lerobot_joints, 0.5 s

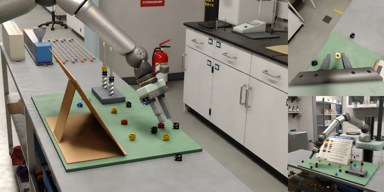R joints 19 61 -5 71 -33 25 -118, 704 -337 92, 30 -44 -85, -82 -57 0, 35. Torso joints 588. Base. Camera 97 -1693 661, 35 88 -32, 93 -36 1
{"j1.pos": 19.0, "j2.pos": 60.6, "j3.pos": -5.0, "j4.pos": 71.0, "j5.pos": -32.6, "j6.pos": 25.4, "j7.pos": -118.2, "grip.pos": 32, "t1.pos": 587.6, "forward.pos": 0.0, "left.pos": 0.0, "turn_left.pos": 0.0}

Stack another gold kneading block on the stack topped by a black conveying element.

{"j1.pos": 20.0, "j2.pos": 63.3, "j3.pos": -4.9, "j4.pos": 68.8, "j5.pos": -32.9, "j6.pos": 24.4, "j7.pos": -118.5, "grip.pos": 32, "t1.pos": 587.6, "forward.pos": 0.0, "left.pos": -0.1, "turn_left.pos": 0.0}
